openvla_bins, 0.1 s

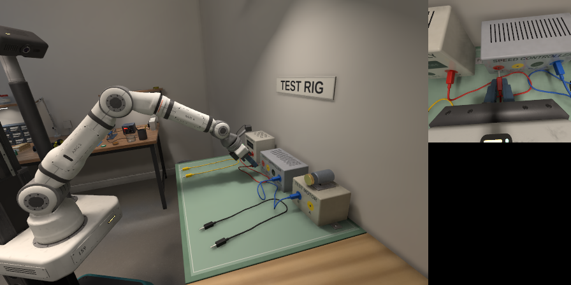R 173 92 862, 68 64 36, 22 30 -93, 11. Camera 442, -9 -94 -33

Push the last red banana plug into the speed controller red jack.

130 128 129 128 128 128 1
